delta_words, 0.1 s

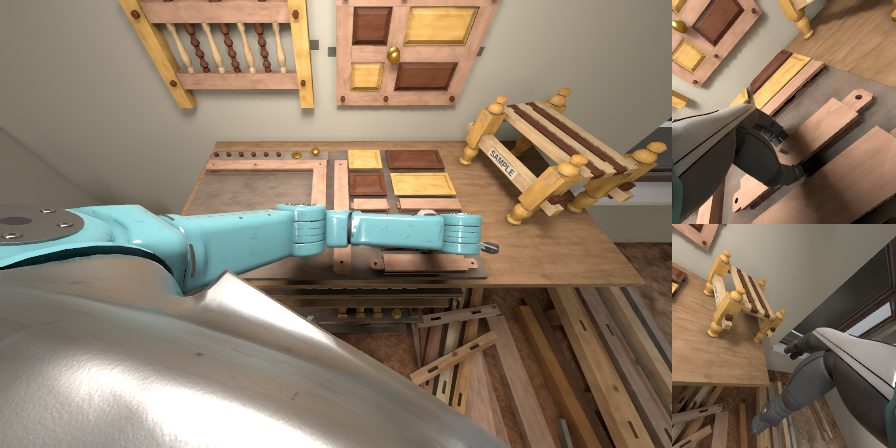R 578 282 91, 12 98 17, 56 -21 80, 96, tips 15 -12 123, 21 106 124, 4 106 125. L 229 525 315, 0 100 0, 0 0 -100, 40, tips 15 -20 124, 21 -74 125, 4 -75 125. Base. Head 30 55. Camera 569, 0 82 57, 100 0 0

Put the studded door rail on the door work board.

R right 0t500500500i500500500 L up 2 close 15t503469490i499522494m500512497 B500500500
